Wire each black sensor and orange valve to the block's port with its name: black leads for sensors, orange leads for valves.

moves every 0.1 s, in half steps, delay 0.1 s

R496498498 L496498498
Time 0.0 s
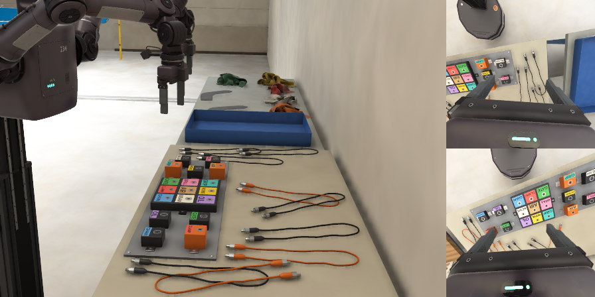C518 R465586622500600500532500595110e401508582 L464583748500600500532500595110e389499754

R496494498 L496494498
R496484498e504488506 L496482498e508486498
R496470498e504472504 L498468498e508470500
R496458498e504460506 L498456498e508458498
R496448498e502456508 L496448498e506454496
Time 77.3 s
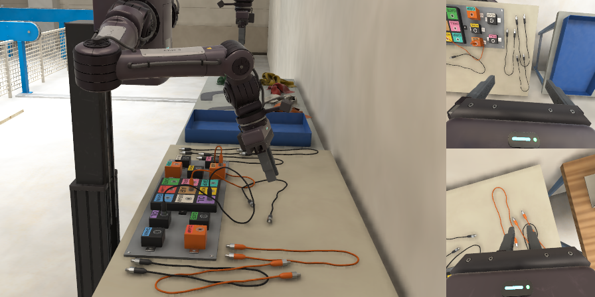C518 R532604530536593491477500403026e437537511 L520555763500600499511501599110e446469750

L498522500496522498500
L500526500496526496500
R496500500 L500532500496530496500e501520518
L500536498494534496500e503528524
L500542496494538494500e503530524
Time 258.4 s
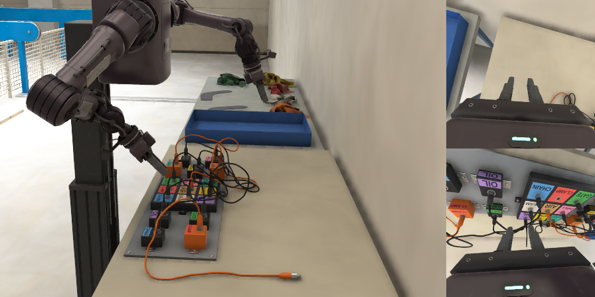C518 R464628603565575513473506596032e412555523 L544604740537593504511500401028e455524771

R569480412455456491500
R563488418449452489500
R557492424449450489500
R556496428447450491500
R554500433447450491500
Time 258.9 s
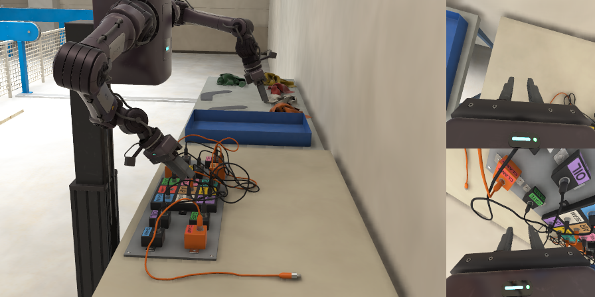C518 R482624581567574509438548562032e431535511 L544604740537593504511500401028e454524771

R552502435447450491500
R550504437447452493500
R548504439448452495500
R546506439446450495500
R546508441446450495500
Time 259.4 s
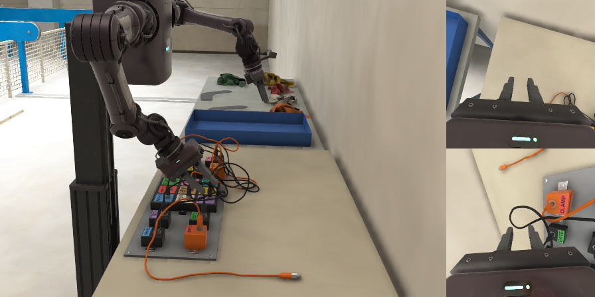C518 R498626562568573503428568490032e439521509 L544604740537593504511500401028e454524771

R547510443448452495500
R547512443448452497500
R546516441446452497500
R548518441446452497500
R550520439446452499500
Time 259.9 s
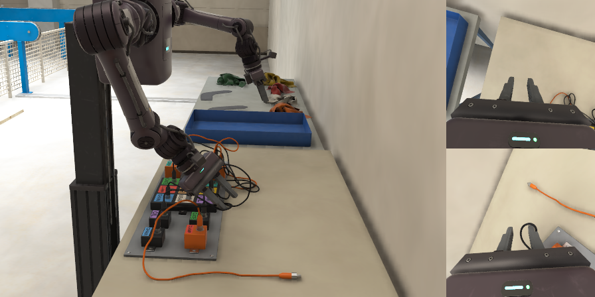C518 R510631549569573500449549429031e440519509 L544604741537593504511500401028e454524771

R560520426442454498500
R574526405438454494500
R591534380435454492500
R507508484502500502500 L509496481 B500500500
R501492490516518499504
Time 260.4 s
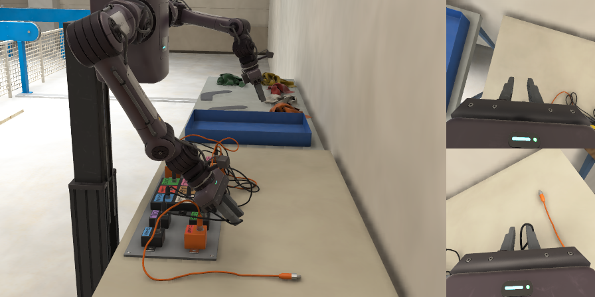C518 R510637550564576503469530410029e439524510 L542604743538593503511499401028e455523772

hold
hold
hold
hold
R520492471
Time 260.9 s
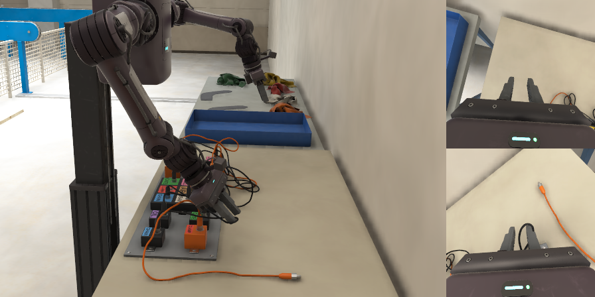C518 R511638550564576504467532411024e439524509 L543604742537593504511499401028e455524771

R520498471
R518500471
R516498473
R517496477
R515496479
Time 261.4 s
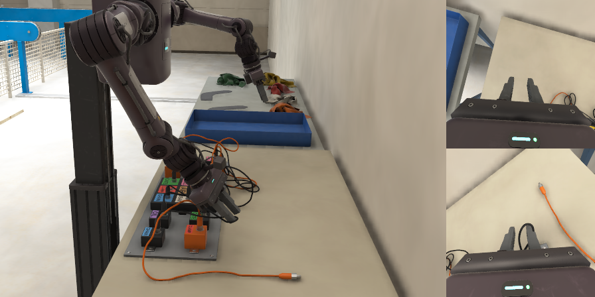C518 R511638550565576504467532411024e439524509 L544604741537593504511500401028e455524772

R515496479
hold
R513498479
R509492479494500494508
R497478478
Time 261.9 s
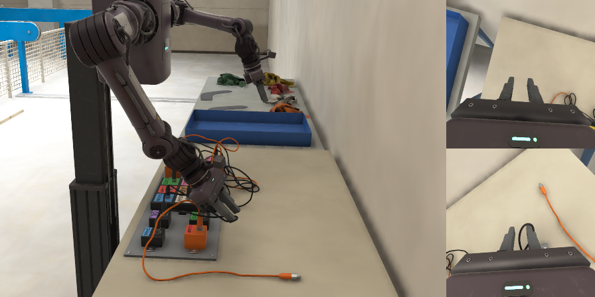C518 R511637550565576503468531411025e439524509 L544604741537593504511500401028e455524772

R487464477
R479454479
R473452482
R473454484
R479462485
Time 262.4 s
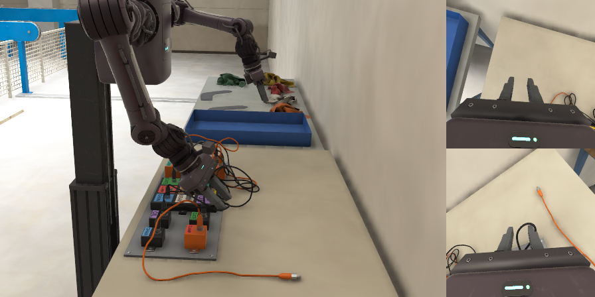C518 R503627549566575503468531410031e443509510 L544604741537593504511500401028e454524772

R489478487
hold
hold
R494484494
R484468503
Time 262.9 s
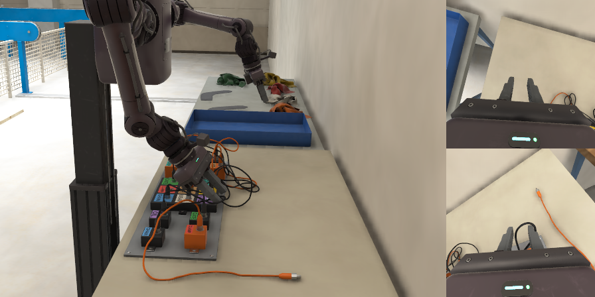C518 R501622549566575502468530410031e445504511 L544604741537593504511500401028e454524772

R479456509
R475454514
R481466511
R487478509
R488482501500502500500e525484511
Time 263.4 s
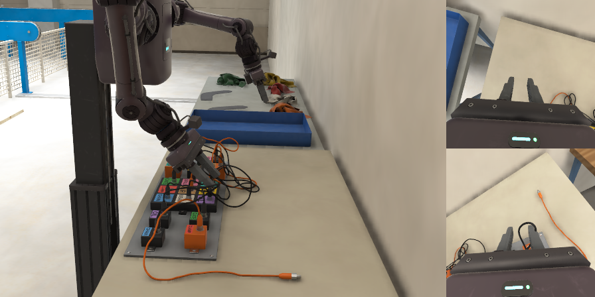C518 R497614552566575501469530410032e448496514 L544604741537593504511500401028e454524772

R488482495498502500500e571482520
R490486507500500500500e604498528
R495494514e575508519
R498498508502500500500
hold
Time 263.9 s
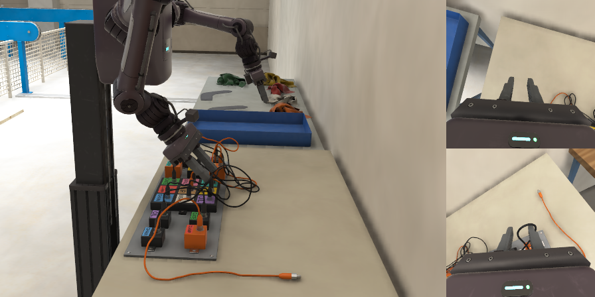C518 R496611553566575501468530410032e465494519 L545604741537593504511500401028e454524772

hold
hold
hold
hold
R502498498503498510500e573474546
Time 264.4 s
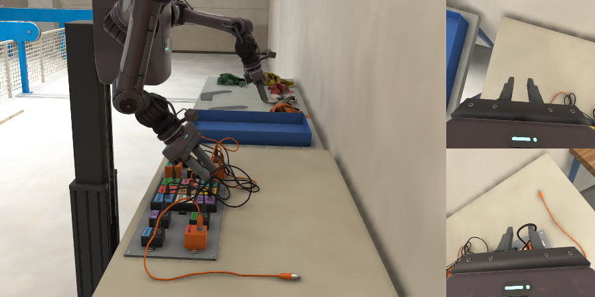C518 R495611553566575501468530410032e464494519 L544604741537593504511500401028e454524772

R502500500507496520500e615448585
R504504508512494527500e582432593
R502502506512494533500e516418573
R496498500512496535500e463416542
R492498496512496537500e443436518
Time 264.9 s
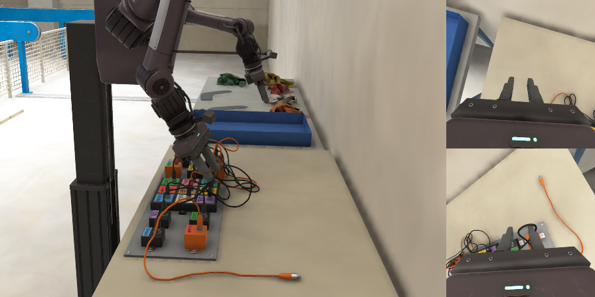C518 R497611554541590513464530412032e477476537 L544604741537593504511500401028e454524772

R490500497512496537500e455460511
R494500496512496539500e474480506
R498502500510494539500e484496495
R500502502510494539500e489510483
R496502502510494539500e497522476 L498500500
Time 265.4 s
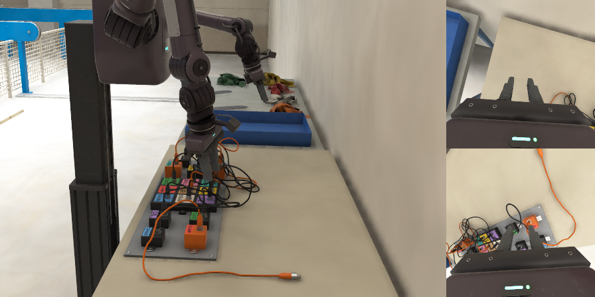C518 R496612554509597524458526413032e468471536 L544604741537593504511500401028e454524772

R492502500510494537500e506530474
R494502500510496535500e517534475
R498502502508496532500e523536481
R502502502505496522500
hold
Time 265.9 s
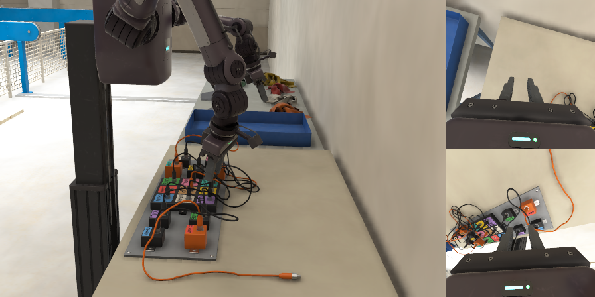C518 R496612555479593531455520413032e472479531 L544604741537593504511500401028e454524772

hold
hold
hold
hold
R521506481497498488500e483516477
